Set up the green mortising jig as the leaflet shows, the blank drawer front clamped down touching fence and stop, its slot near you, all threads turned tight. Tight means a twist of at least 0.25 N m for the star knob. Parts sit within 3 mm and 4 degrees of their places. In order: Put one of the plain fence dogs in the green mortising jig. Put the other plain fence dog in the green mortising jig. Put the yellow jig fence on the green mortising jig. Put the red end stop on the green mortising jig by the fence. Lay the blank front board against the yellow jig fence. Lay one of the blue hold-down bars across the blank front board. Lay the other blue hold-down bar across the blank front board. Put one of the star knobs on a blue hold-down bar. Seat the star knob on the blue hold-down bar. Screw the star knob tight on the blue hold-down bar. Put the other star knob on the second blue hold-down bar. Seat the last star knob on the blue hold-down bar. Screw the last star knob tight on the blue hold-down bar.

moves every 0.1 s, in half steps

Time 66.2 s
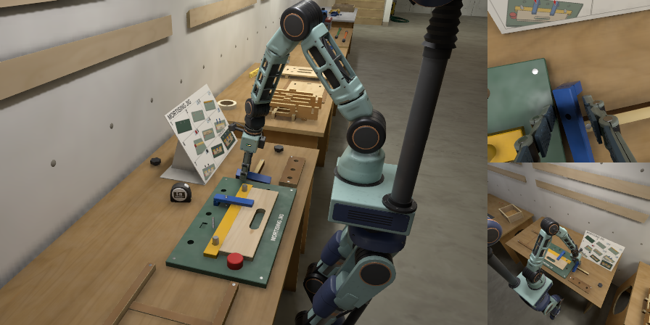C528 R505684571487598515521488597046e540540525

R500500500502500501460
R500500500500500500460
R500500500500500500462
hold
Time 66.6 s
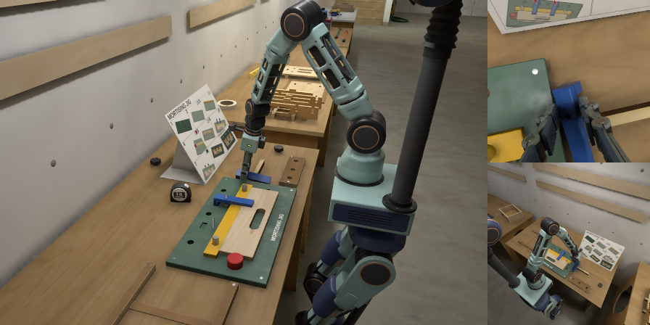C528 R505684571487598516521487597032e540540525

hold
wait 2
R500492500
R500482500
R500462500
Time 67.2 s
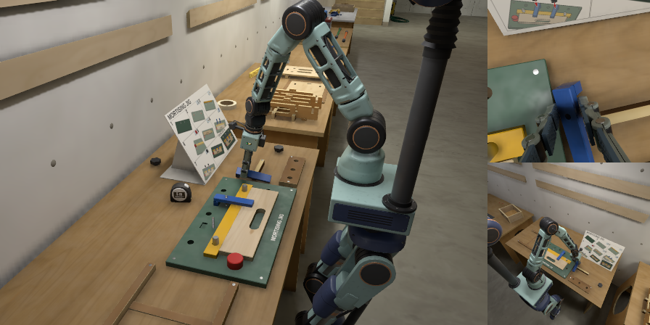C528 R505682571487598516521487597032e541539524

R497444496498500499500
R492438480494500499500
R486448458491500500500
R477468433484500501500e517486468
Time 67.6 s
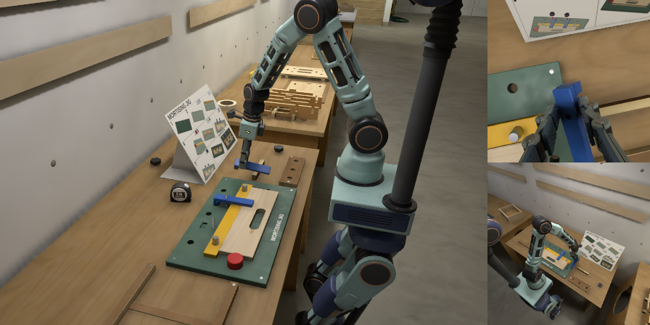C528 R503671567487598512521491597032e548533516

R470486412479502500500e508494477
R465494404477502501500e503498486
R465494400475502500500
R463494399474500502500
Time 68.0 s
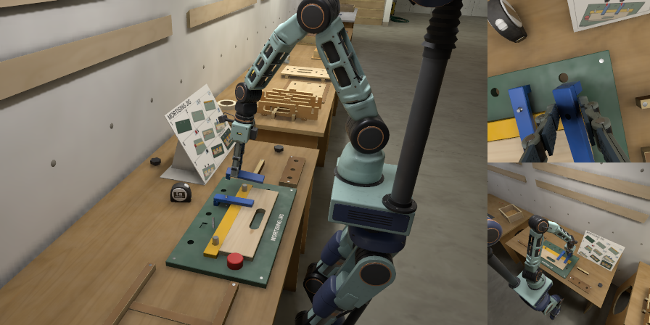C528 R496668544487599493522509597032e549532512

R463494399474500502500
R465492400475502500500
R465492400475502500500
R464494397474502502500
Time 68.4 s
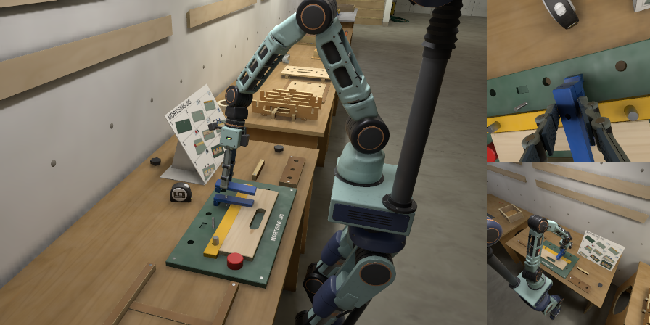C528 R488667521486596475523527593032e548533511

R465494400474502502500
R466494403475500500500
R467496405475500500500
R473510422479500500500
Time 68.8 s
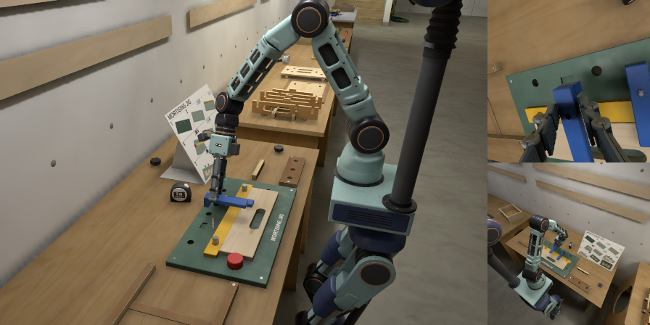C528 R481666500486590459524543587032e544535510

R481524442484502501500e464524499
R487532468
R496530486496500500500
R501518498
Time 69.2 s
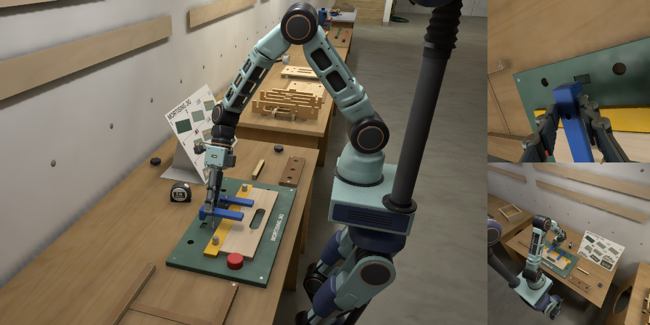C528 R479673494487587453524549584032e537540510

hold
hold
hold
hold
R499506502
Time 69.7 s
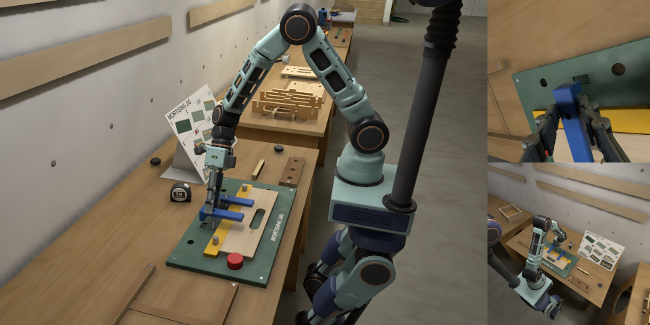C528 R479673494486587453524548584032e537540511

R498512504502500501500
R498512504
R499510502
R500510500
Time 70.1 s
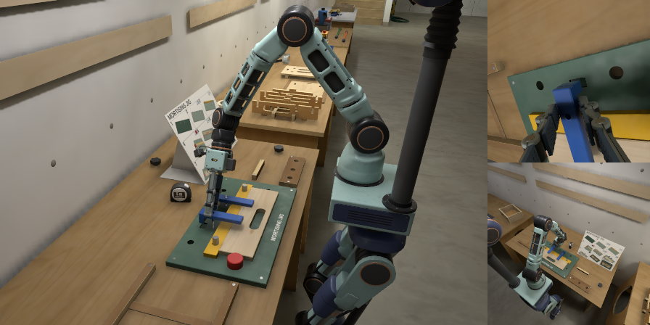C528 R478676494486588454524548585032e535541511

R500510500
R500512500
R500514500
R500516500
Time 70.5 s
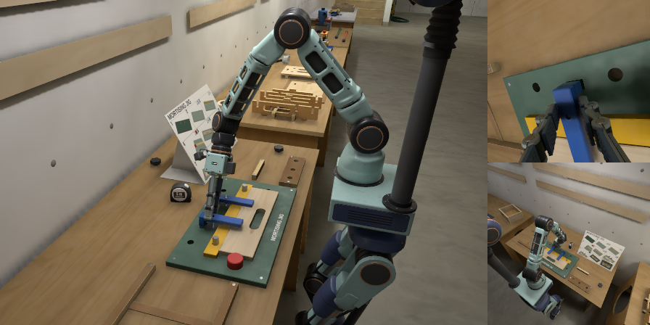C528 R478678494486588454524548584032e533543512

R502516501
R502512501
R500508500
hold
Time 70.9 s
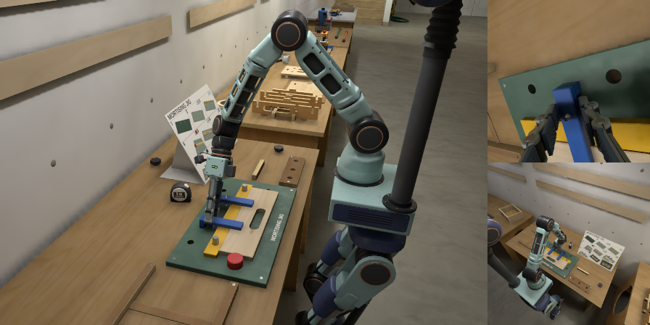C528 R479681494486588454524548584032e531545513

hold
R500502500500502500512
hold
R500502500500500500500
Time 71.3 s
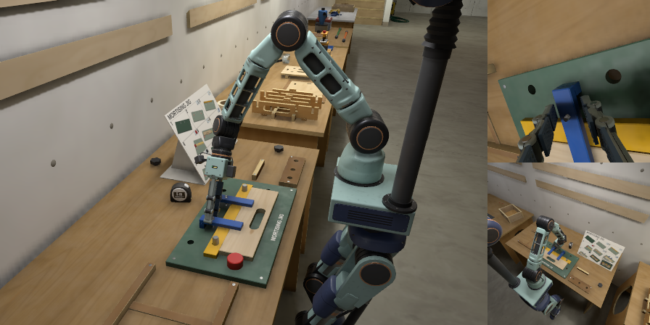C528 R478682494486588454524548584044e531545513

hold
R500498500
R502490505
R502478508
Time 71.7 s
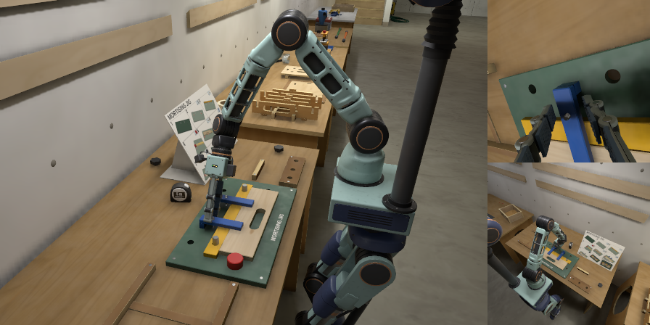C528 R479680495486588454524548584044e532544513

R502456508
R500438504502498501516
R493426505505494503500
R485430508509488505500
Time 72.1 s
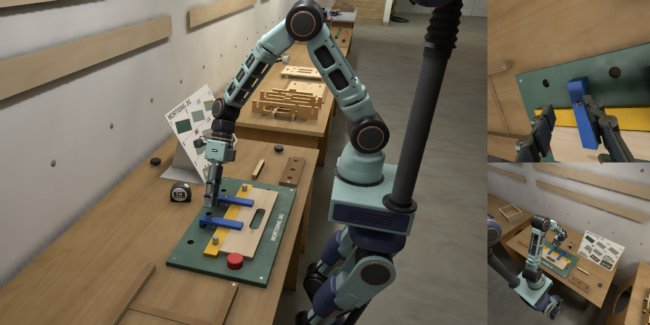C528 R478666497485589456521546586044e540538510

R474450515514482508500
R465474520519478510500
R461494522523474512500
R461504522525472513500
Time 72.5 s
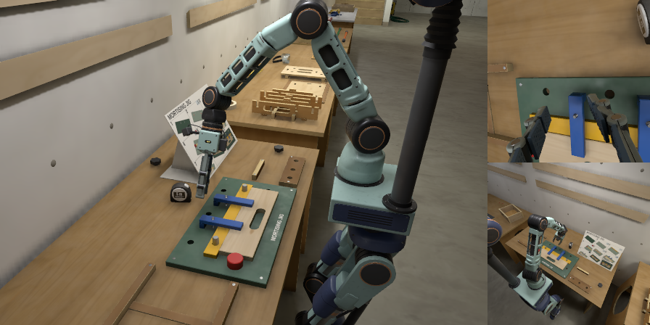C528 R471661500485593465504536593059e543536507

R460506524526472511500
R462504525525472509500
R460504524525470509500
R460506524523472508500
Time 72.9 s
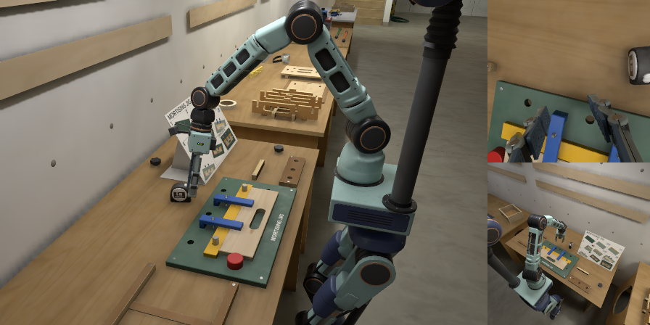C528 R462662506484597481478515596060e539538504

R461506522524472506500e479516475
R462504525526472507500e481516472
R460504524527470505500
R462504525525470504500
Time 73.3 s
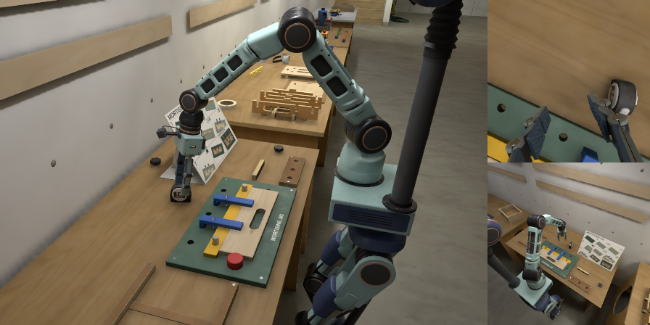C528 R453664511483598496457496590060e534542499

R463506523524470501500
R462504525527470501500
R460504524525470500500
R461504522525472500500
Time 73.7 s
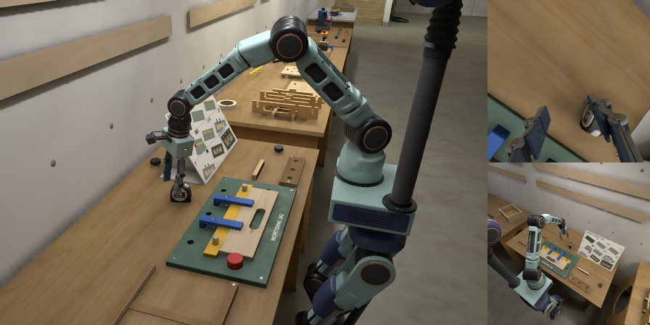C528 R444665517482598510437481576060e529547495

R462504525526472498500
R461504522526470498500
R460504524525472495500
R462504525526472493500
